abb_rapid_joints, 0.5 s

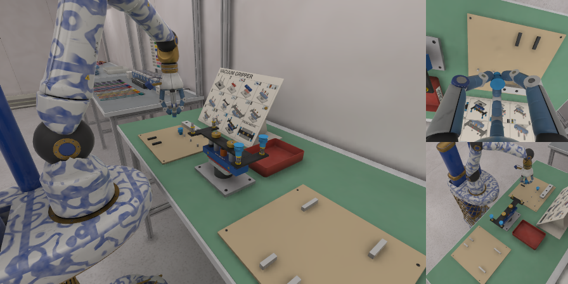R joints -1 17 37 105 -12 61 -28, 415 219 1004, 0 0 -100, 34 94 0, 18, tips 0 -16 146, 15 9 146, -15 9 146. Torso joints 504. Base. Camera 92 -544 1269, 49 75 -44, 83 -56 -1
MoveAbsJ [-0.9,16.8,36.6,105.4,-11.6,61.4,-28.1], vmax, fine, tool0;
g_MoveTo 18.0;
Set_thumb [0.0,-16.1,145.8];
Set_index [14.7,9.1,145.8];
Set_middle [-15.3,8.6,145.6];
Set_torso [504.2];
Set_base [0.0,0.0,0.0];

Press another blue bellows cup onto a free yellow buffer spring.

MoveAbsJ [10.8,13.1,32.7,97.6,-7.4,71.8,-46.4], vmax, fine, tool0;
g_MoveTo 3.1;
Set_thumb [0.0,-1.7,138.1];
Set_index [-3.6,-2.3,134.5];
Set_middle [3.6,-2.3,134.4];
Set_base [0.1,0.0,0.0];
